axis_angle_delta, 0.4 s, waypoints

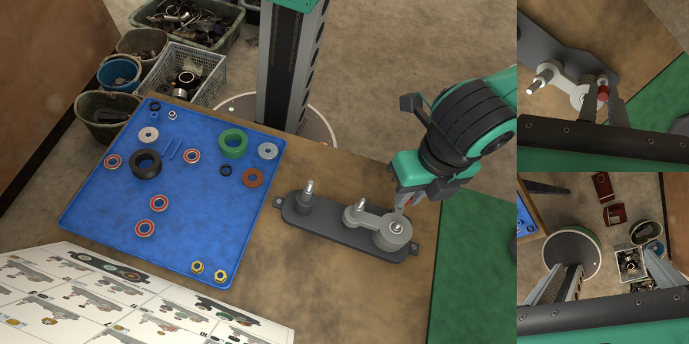R 398 -379 1161, 0 0 -100, 0 -100 0, 110. L 445 433 933, -1 1 -100, -60 80 1, 14. Camera 822 317 1472, -48 -20 -85, -44 89 4

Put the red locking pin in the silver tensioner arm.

right position: 0.0 0.0 0.0; rotation: 1.00 0.02 0.06 0.1
left position: 0.0 0.1 -2.0; rotation: -0.06 -1.00 0.03 0.1; gripper: 0.0
